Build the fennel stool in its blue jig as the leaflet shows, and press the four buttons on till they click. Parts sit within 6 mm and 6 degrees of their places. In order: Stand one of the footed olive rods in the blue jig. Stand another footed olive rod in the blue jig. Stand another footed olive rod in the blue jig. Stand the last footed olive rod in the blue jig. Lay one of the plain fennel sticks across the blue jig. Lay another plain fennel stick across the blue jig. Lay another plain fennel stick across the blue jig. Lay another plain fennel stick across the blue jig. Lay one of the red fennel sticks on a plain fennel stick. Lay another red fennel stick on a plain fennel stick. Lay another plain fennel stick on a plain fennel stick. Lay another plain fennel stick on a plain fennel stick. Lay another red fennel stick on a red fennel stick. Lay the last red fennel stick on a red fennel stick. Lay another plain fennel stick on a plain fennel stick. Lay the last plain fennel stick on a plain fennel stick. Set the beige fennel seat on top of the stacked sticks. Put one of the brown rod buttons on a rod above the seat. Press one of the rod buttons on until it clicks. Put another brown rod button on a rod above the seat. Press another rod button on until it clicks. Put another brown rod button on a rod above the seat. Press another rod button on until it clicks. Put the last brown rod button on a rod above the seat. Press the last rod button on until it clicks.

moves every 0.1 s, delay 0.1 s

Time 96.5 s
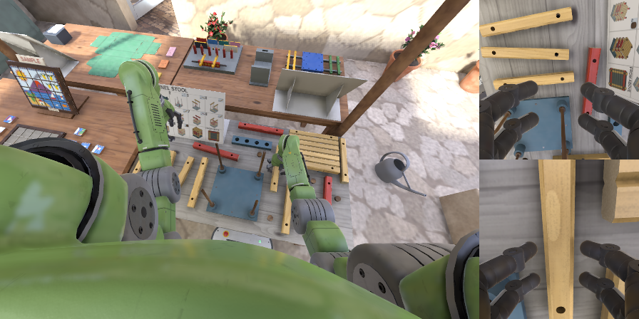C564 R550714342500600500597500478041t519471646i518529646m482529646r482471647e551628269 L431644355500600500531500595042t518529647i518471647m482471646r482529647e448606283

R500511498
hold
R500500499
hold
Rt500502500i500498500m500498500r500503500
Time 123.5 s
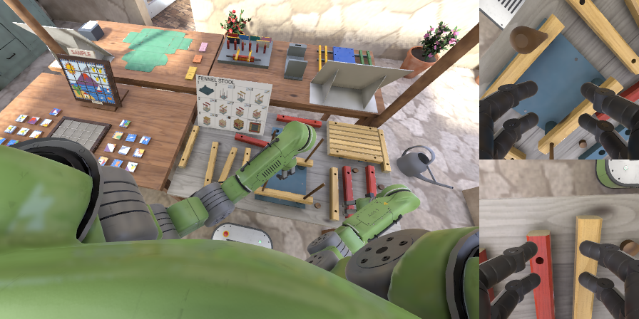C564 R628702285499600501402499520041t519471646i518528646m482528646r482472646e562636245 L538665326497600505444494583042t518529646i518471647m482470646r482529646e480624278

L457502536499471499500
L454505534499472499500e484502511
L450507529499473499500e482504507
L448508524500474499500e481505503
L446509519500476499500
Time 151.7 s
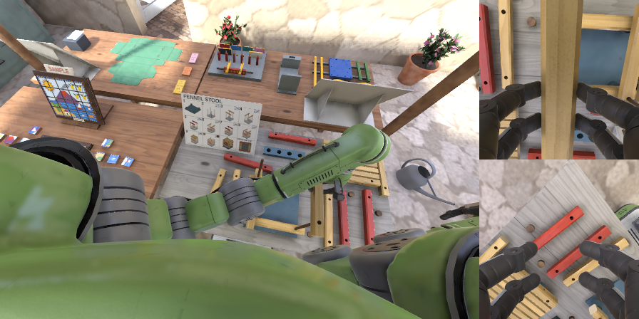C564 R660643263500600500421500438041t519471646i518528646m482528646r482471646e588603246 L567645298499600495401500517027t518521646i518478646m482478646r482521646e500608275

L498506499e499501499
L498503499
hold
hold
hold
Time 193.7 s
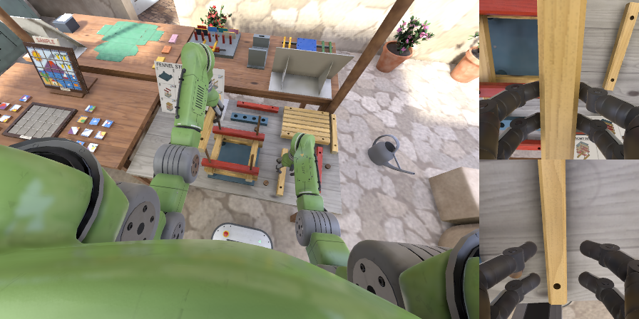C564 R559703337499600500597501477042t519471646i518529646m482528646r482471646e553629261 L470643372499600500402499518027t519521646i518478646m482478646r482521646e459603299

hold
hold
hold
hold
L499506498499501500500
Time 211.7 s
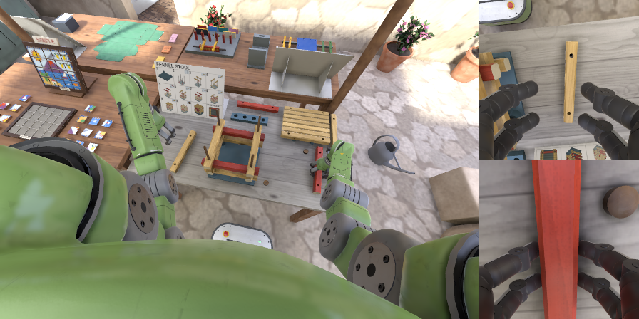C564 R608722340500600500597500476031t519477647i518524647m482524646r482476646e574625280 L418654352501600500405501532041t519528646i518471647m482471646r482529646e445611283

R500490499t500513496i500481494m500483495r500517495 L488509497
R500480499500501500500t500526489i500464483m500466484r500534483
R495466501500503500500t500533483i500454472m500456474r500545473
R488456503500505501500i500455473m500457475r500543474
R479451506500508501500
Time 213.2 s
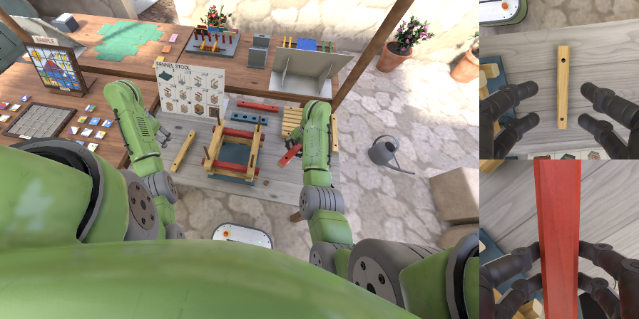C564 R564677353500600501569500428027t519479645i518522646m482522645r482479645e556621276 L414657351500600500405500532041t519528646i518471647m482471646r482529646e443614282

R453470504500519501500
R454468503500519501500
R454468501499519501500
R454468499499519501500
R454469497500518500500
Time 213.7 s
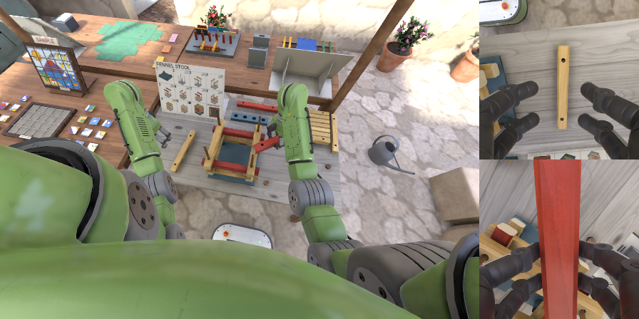C564 R539661355500600500540500408027t519479645i518522646m482522645r482479645e547617280 L414657351500600500405500532041t519528646i518471647m482471646r482529646e443614282

R453469496500517500500
R452471493500517501500
R451474490500517501500
R451478487499516500500
R451482482499516500500
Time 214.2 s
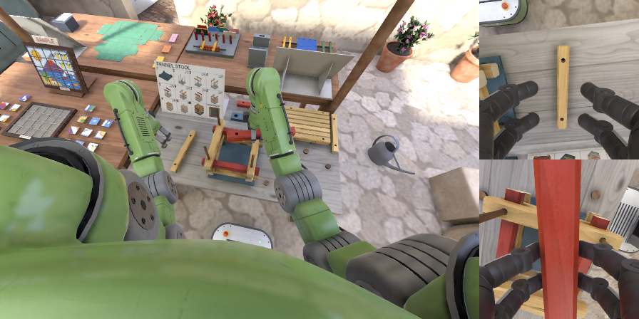C564 R513646352500600501509501400027t519479645i518522646m482522645r482479645e537610282 L414657351500600500405500532041t519528646i518471647m482471646r482529646e443614282

R452487477500515501500
R452492473500513501500
R455495472500511501500
R464498476500509501500
R475500482499506500500
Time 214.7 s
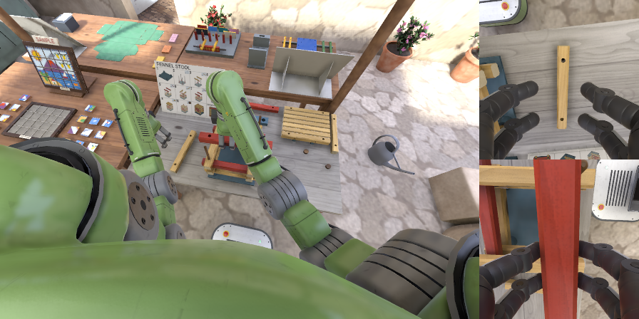C564 R488641341500600501484501401027t519479645i518522646m482522645r482479645e527608279 L414657351500600500405500532041t519528646i518471647m482471646r482529646e444614282

R487500490499503500500
hold
hold
hold
Ri500455472r500542476
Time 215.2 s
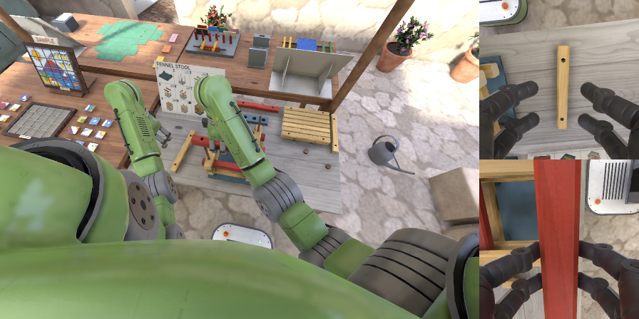C564 R483642337500600500480500402027t519479645i518522646m482522645r482479645e524607277 L414657352500600500405500532041t519528646i518471647m482471646r482529646e444614282

hold
Re505481494
R501499498
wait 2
R502507499499500499500
R502515500499499498500e500504502
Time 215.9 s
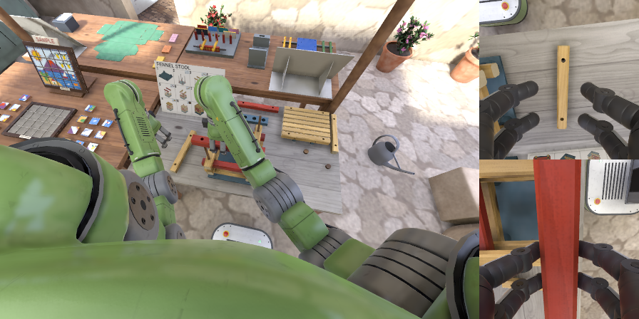C564 R483642337500600500480500402027t519479645i518522646m482522645r482479646e524607277 L414657351500600500405500532041t519528646i518471647m482471646r482529646e444614283

R502515500e500504501
R501509499e501503500
R501506498e501503499
R501505498e501502500
hold
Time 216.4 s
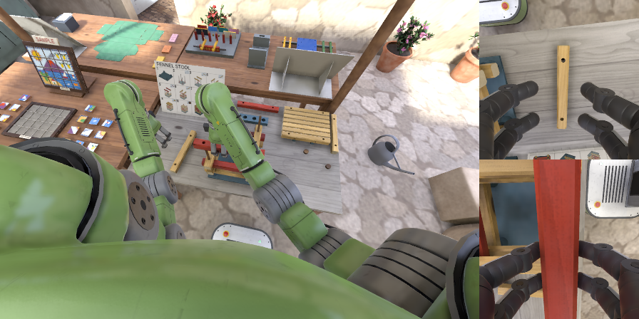C564 R484648337502600499481499402027t519479645i518522646m482522645r482479646e524609277 L414657351500600500405500532041t519528646i518471647m482471646r482529646e444614282

R501501499
hold
hold
R501510499e501503499
R501523498e502507497
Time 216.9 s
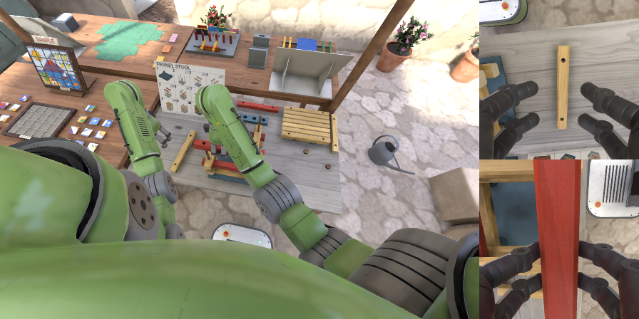C564 R484649338502600499481500402027t519479645i518522646m482522645r482479646e524610277 L414657351500600500405500532041t519528646i518471647m482471646r482529646e444614282

R501536498e502516497 Le500499501
R500541499
R501541499
R501534499
R501526499
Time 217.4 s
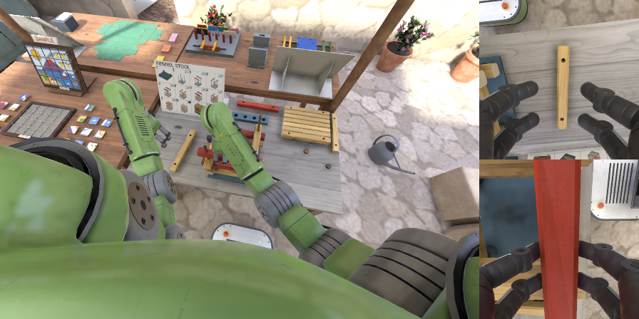C564 R484668338502600499481499402027t519479645i518522646m482522645r482479646e525617275 L414656351500600500405500532041t519528646i518471647m482471646r482529646e444613282

R501516499
R501507498
Rt500530485m500457475r500541477
hold
hold
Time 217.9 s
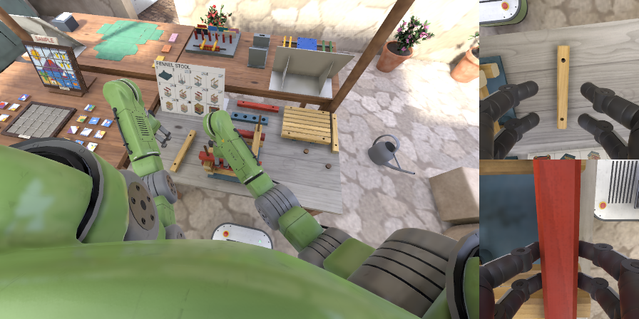C564 R484674338502600499481500402027t519479645i518522646m482522645r482479646e526620274 L414656351500600500405500532041t519528646i518471647m482471646r482529646e444613282

Rt500524489i500464481m500466483r500533484 L488495492500506500500
Rt500508497i500486495m500487496r500512496 L475491483500512501500
R500499499t500499500i500500501m500500501r500500501 L464487476500519501500
R500498499t500499500i500501500m500501500r500499500 L459486473500524500500
R501492499t500499500i500501500m500501500r500499500 L456486473500527500500
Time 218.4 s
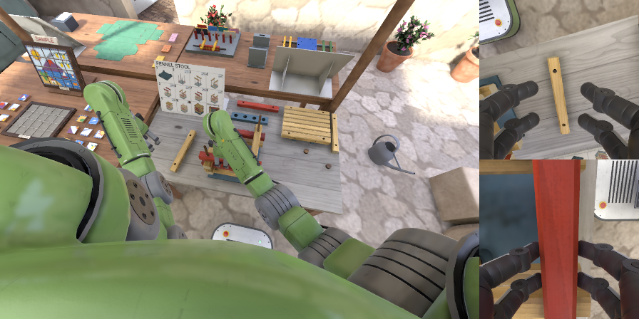C564 R484674338502600499481500402029t519477646i518523646m482523646r482477646e526620274 L405653346500600500412499547041t519528646i518471647m482471646r482529646e442610280

R502485499t500499499i500502499m500502499r500499499 L457487474499528501500e485489498
R504479502t500497500i500503500m500503500r500497500 L458488476499528501500e483495501
R510479506i500503500m500503500r500497500e500493503 L458489477500528501500e481493502
R523484514499500500500i500503500r500497500e506494510 L456488476500527501500e480490501
R535490523t500498500m500502500e505497508 L456485476500526501500e478489502
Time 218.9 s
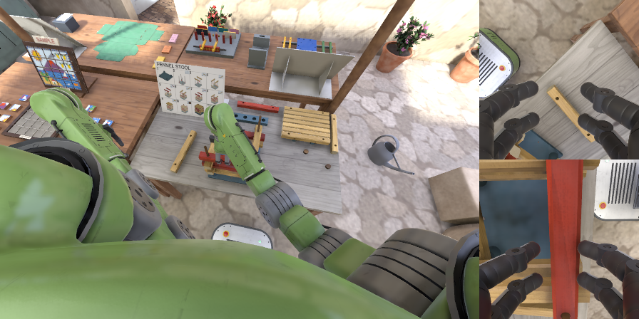C564 R486667340501600500481500402037t519474646i518527647m482527646r482474646e526619275 L379648332500600500449500586041t519528646i518471647m482471646r482529646e434605279

R543494528t500498501r500498501e514492516 L464486479500520501500e486495502
R547496529500501500500 L474491484499513501500
R550499524500502500500r500499500 L487494492
R552504518500504500500t500499500m500501501 L497497496500502501500
R553507511501505500500 L501498498
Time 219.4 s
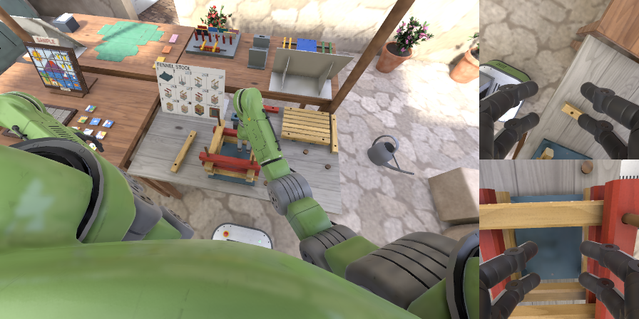C564 R510666353501600498479498402041t519472647i518529646m482528646r482471647e534616282 L365644325500600500473500596041t519528646i518471647m482471646r482529646e425602280

R555510505501505500500
R555513499501505499500
R553515495501505499500
R552517492501506500500
R552518491500506500500
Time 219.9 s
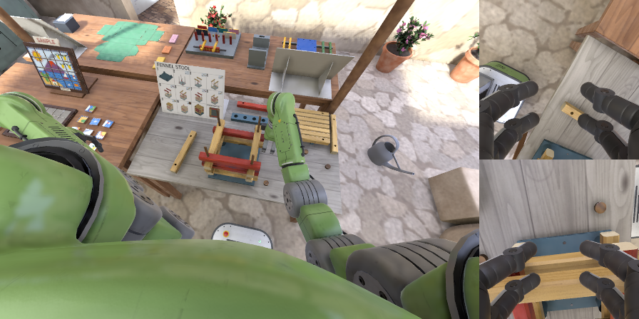C564 R535672355501600499471499404042t519471647i518529646m482529647r482471646e545620280 L365644324499600500473500596041t519528646i518471647m482471646r482529646e424602280

R551519489500507500500
R551519488501507500500
R551520487501506499500
R551520487500506499500
R550521487500506500500
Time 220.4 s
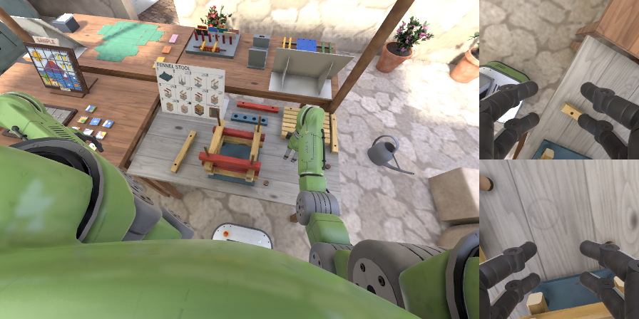C564 R564683350500600500459500409042t519471647i518529646m482529647r482471646e555626274 L364644325499600500473500596041t519528646i518471647m482471646r482529646e424602280

R550521488500506500500
R550522489501506500500
R549523490501506499500
R547527493501505499500
R544528496500504499500
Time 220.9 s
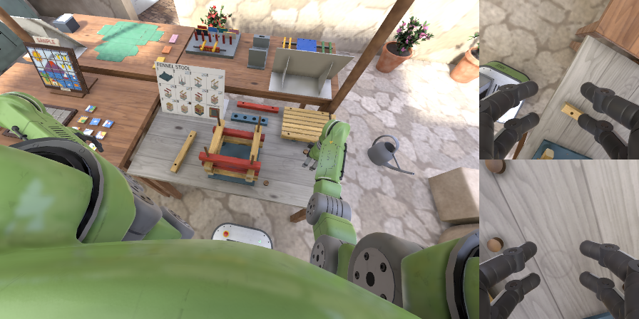C564 R590696344499600500449499414042t519471647i518529646m482529647r482471646e563629272 L364644325499600500473500596041t519528646i518471647m482471646r482529646e424602280

R536524497500503499500
R525517498501502499500
R513509499
hold
hold
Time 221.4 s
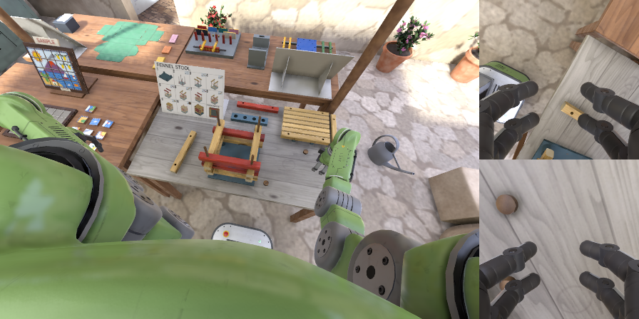C564 R604705343499600500446500416042t519471647i518529646m482529647r482471646e570628275 L364644324499600500473500596041t519528646i518471647m482471646r482529646e424602279

hold
hold
hold
R500500500
R500500501 L501499500
hold
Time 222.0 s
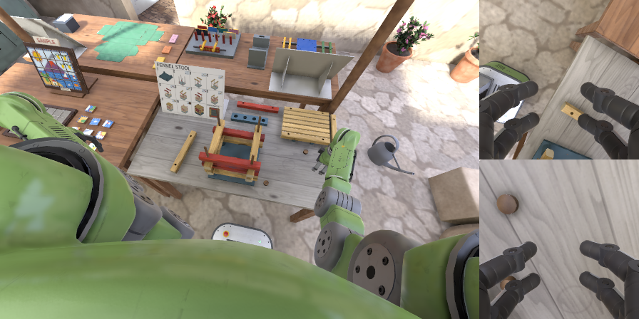C564 R604705344500600500446500416042t519471647i518529646m482529647r482471646e570628275 L364644325499600500473500596041t519528646i518471647m482471646r482529646e424602280

hold
hold
B502501501
B507503504
L501500499 B514505508
B522508513
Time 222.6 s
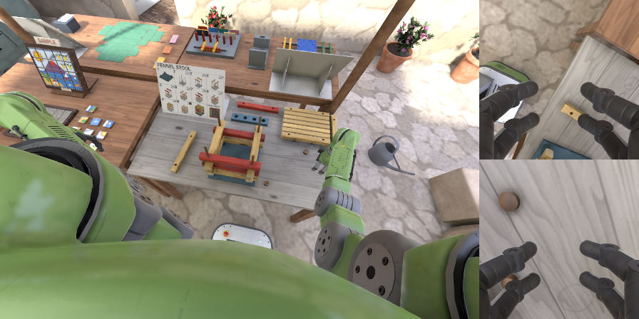C564 R604705345500600501446500416042t519471647i518529646m482529647r482471646e570628277 L364643325499600500473499596041t519528646i518471647m482471646r482529646e424602281

B529512517
B536515521
B542517524
B547520528
B550522530
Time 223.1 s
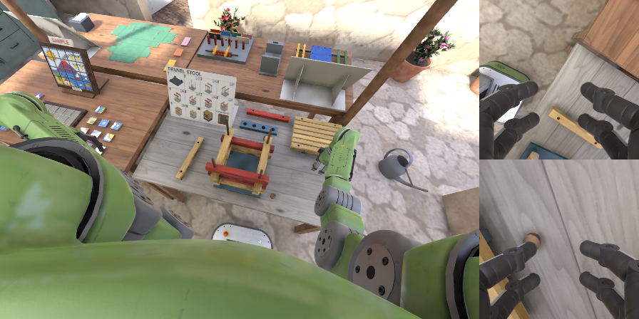C564 R604705345500600501446500416042t519471647i518529646m482529647r482471646e570628277 L365644325499600500473499596041t519528646i518471647m482471646r482529646e424602280

B553523532
B555523533
B556524534
B557524533
B556524533
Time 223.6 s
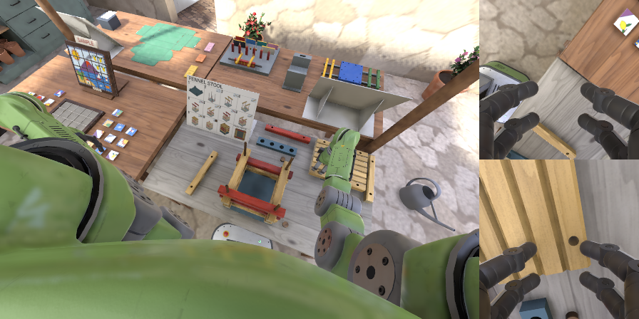C564 R604705344500600500446500416042t519471647i518529646m482529647r482471646e570628276 L365644325499600500473500596041t519528646i518471647m482471646r482529646e424602280

B554523532
B549521530
B545519527
B540517524
B535514520
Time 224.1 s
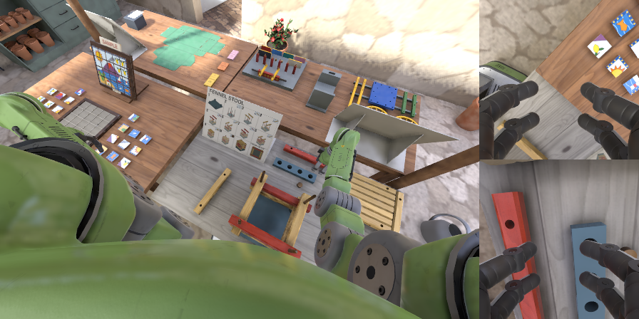C564 R604705343500600500446500416042t519471647i518529646m482529647r482471646e569628277 L365644324499600500473500596041t519528646i518471647m482471646r482529646e423602280

B529511517
B522508513
B514506508
hold
hold
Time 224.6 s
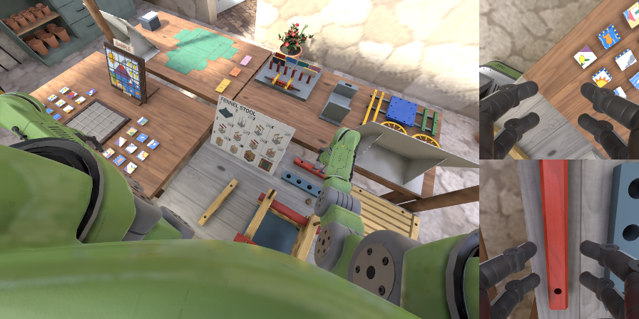C564 R604705343500600500446500416042t519471647i518529646m482529647r482471646e570628274 L365644324499600500473500596041t519528646i518471647m482471646r482529646e425602278

hold
hold
hold
hold
hold
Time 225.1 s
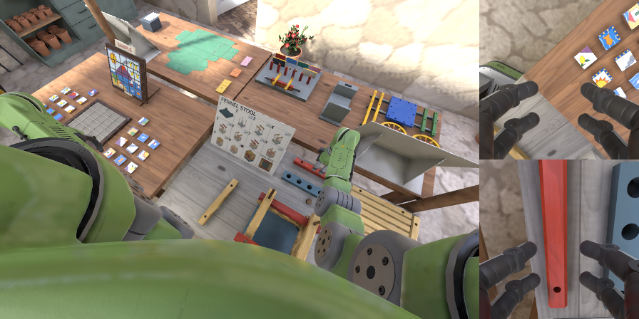C564 R604705345500600501446500416042t519471647i518529646m482529647r482471646e570628277 L365644325499600500473499596041t519528646i518471647m482471646r482529646e424602281

hold
hold
hold
hold
R501511501e501506504
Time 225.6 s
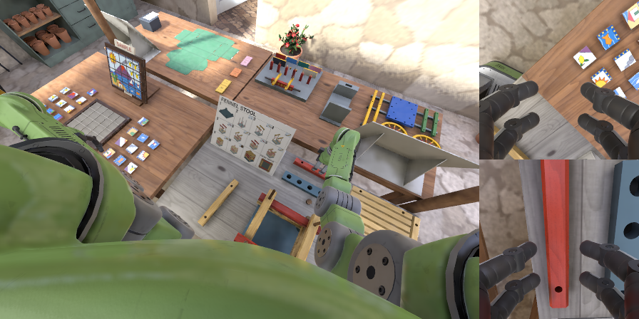C564 R604705344500600500446500416042t519471647i518529646m482529647r482471646e570628276 L365644325499600500473500596041t519528646i518471647m482471646r482529646e424602280

R501523503
R500533503
R500534504
R500531500
R500521499
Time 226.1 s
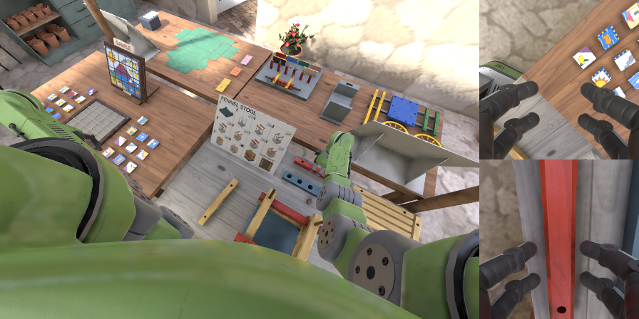C564 R604716345500600500446499416042t519471647i518529646m482529647r482471646e572627280 L365642325499600500473500596041t519528646i518471647m482471646r482529646e424601280

R501510498
hold
hold
hold
Rt500503500i500498500m500496499r500502500
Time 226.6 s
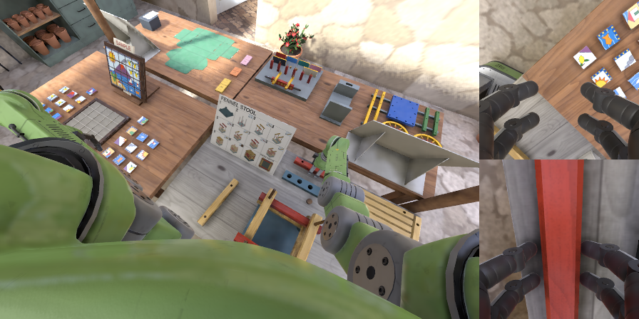C564 R604721346500600500446500416042t519471647i518529646m482529647r482471646e573626283 L365642325499600500473499596041t519528646i518471647m482471646r482529646e424601280

R500500499500499500500t500505500i500495500m500494500r500504500
Rt500505500r500504500
R500499499t500505500i500495500m500495500r500504500
Rt500505500i500495500m500494500r500504500
Rt499500500i500500501m500498500r500504500
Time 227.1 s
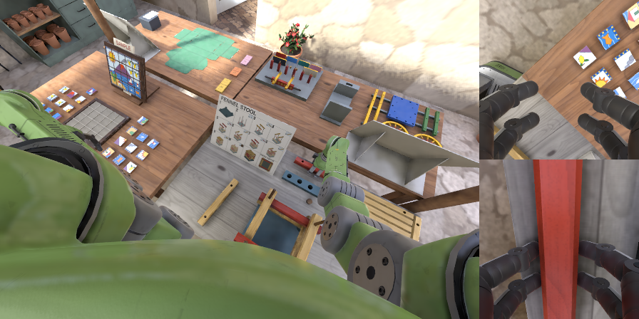C564 R604722345500600500447500415033t519476647i518525646m482524647r482475646e573626282 L365642325499600500473500596041t519528646i518471647m482471646r482529646e424601280

Rt500507498i500491497m500490497r500509498
Rt500520492i500472488m500472488r500526489
Rt500531485i500458476m500458476r500541478
Rt500533483i500455474m500455473r500544474
Rt500532483i500456474
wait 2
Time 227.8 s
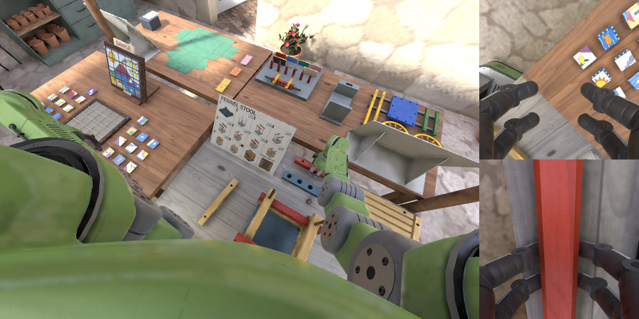C564 R604722346500600500447500415027t518479646i518522646m482521646r482478646e573626282 L365642325499600500473500596041t519528646i518471647m482471646r482529646e424601280

Rt500531484
R500498499
R500490499
R500479499
R498464498
R495453497
R489447495
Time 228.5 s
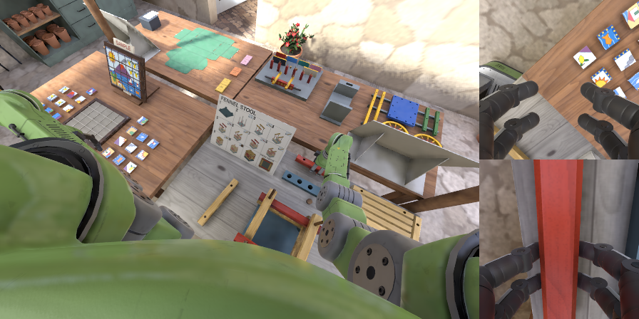C564 R603713345500600501447500415027t518479646i518522646m482521646r482478646e571627278 L364642325499600500473500596041t519528646i518471647m482471646r482529646e424601279

R483447492500499500500
R476451489499498500500
R469455487499497501500
R462462485499496501500
R457467484499495501500
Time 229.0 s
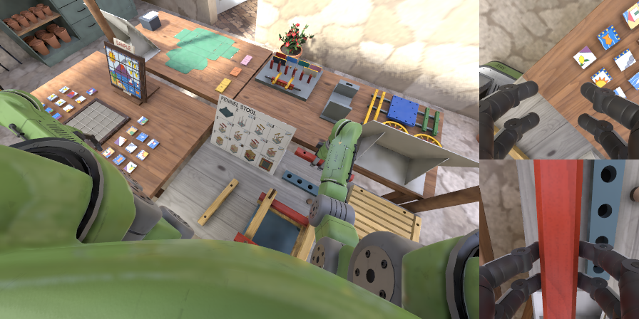C564 R593687341501600502449502414027t518479646i518522646m482521646r482478646e564628269 L365642325499600500473500596041t519528646i518471647m482471646r482529646e424601280

R453471484498495501500
R451474485498495501500
R449480487499495501500
R447484489499495501500
R446488490499496501500
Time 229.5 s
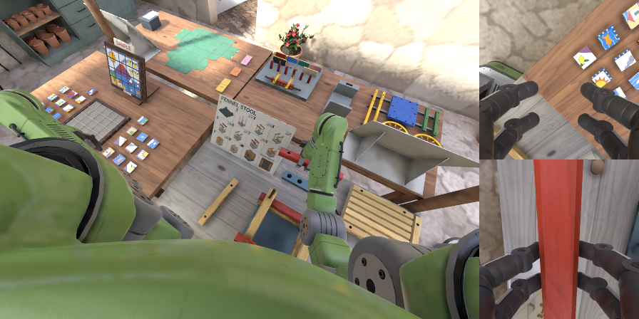C564 R569672334501600501457501410027t518479646i518522646m482521646r482478646e555627259 L365642325499600500473500596041t519528646i518471647m482471646r482529646e424601280

R445490491499496501500
R444492491
R446493491500497501500
R456495492
R468496493
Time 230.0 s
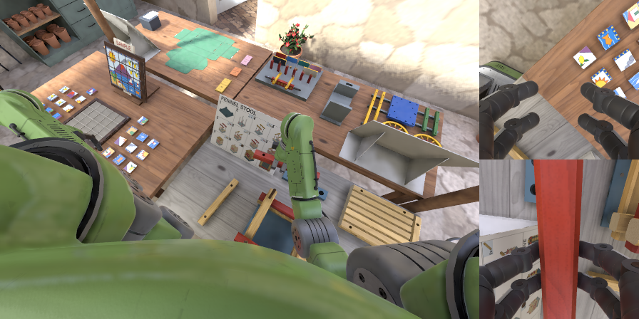C564 R540667330500600501462501407027t518479646i518522646m482521646r482478646e549626256 L365642325499600500473500596041t519528646i518471647m482471646r482529646e424601280

R483497496499500501500
hold
R501500499
hold
hold
